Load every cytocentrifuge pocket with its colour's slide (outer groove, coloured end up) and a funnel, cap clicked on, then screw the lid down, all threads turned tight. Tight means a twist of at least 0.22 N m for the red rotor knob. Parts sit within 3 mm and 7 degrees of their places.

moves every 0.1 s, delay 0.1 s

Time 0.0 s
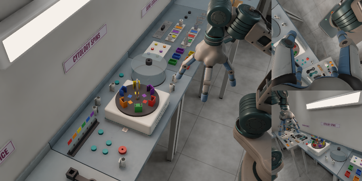C544 R556675445500600500479500402160t500407658i593500658m500593658r407500658e618642429

hold
R500498500
R500491500e500491500
R500483500e501482500
R500477500e500477500
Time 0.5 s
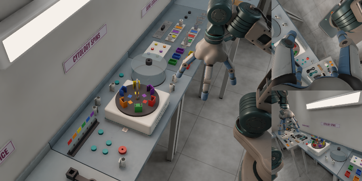C544 R556672445500600500479500402160t500407658i593500658m500593658r407500658e618641429

R500473500e497478500
R500475500e498479500
R500478500e499479500
R500479500e500479500
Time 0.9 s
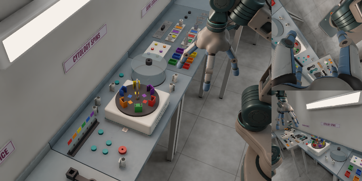C544 R556662445500600500479500402160t500407658i593500658m500593658r407500658e618632429

R500479500e500479500
R500480500e501479500
R500483500e503479500
R500490500e503484500
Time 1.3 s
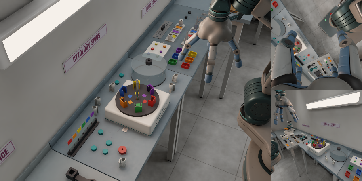C544 R556653445500600500479500402160t500407658i593500658m500593658r407500658e618623429

hold
hold
hold
hold
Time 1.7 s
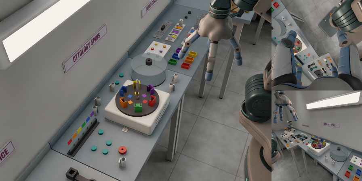C544 R556651445500600500479500402160t500407658i593500658m500593658r407500658e618619429

Rt500501500i499500500m500499500r501500500
Rt500511501i497500500m500497500r503500500
Rt500532506i477500506m500477506r523500506
Rt500534505i477500506m500477506r523500506
Rt500531501i477500505m500477505r523500505
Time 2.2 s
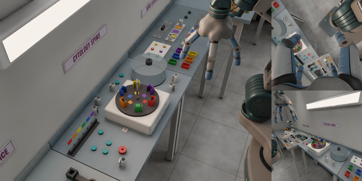C544 R556651445500600500479500402135t500428662i582500661m500582661r418500661e618619429

Rt500520497i477500503m500484502r516500502
Rt500515495i477500501m500488500r512500500
Rt500509496i477500500m500491499r509500499
Ri477500498m500492499r508500499
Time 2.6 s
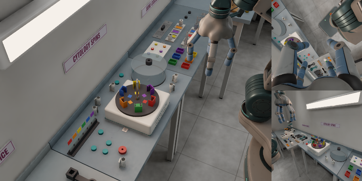C544 R556651445500600500479500402086t500456659i554500665m500561664r439500664e618619429

Rt500502499i477500496m500492498r508500498
Ri478500495m500492498r508500498
Ri478500493m500492498r508500498
Ri479500492m500492498r508500498
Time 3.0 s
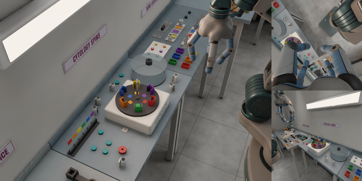C544 R556651445500600500479500402074t500459657i527500661m500552662r448500662e618619429

Ri480500490m500493497r507500497 B501500499
Ri481500489m500493497r507500497 B507500495
Ri482500488 B519500487
Ri483500487 B533499478
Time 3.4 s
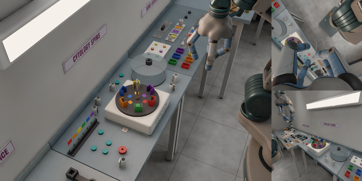C544 R556651446500600500478500402066t500459657i506500651m500544659r456500659e617619430

Ri484500486 B545499470
Ri485500485 B553498465
Ri487500484 B558498462
R500500501i491500487 B561498461
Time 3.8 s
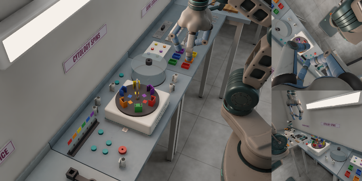C544 R540651459500600500469500405064t500459657i484500633m500542658r458500658e603619436

Ri494500489 B559498463
Ri497500491 B554498465
Ri498500492 B546499470
Ri499500492 B536499478
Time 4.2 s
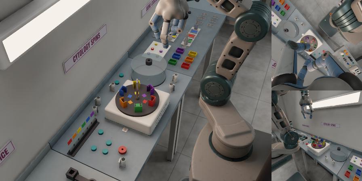C544 R524651477500600500458500409064t500459657i477500619m500542658r458500658e584619446

Ri499500492 B523499485
Ri499500492 B510500494
R502499498i500500492
Ri500500492
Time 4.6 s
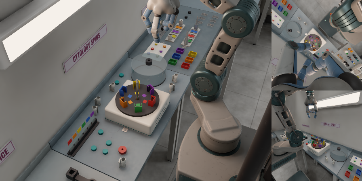C544 R519651483500600500455500411064t500459657i475500610m500542658r458500658e576619452

Ri501500493
Ri501500493
Ri501500494
hold
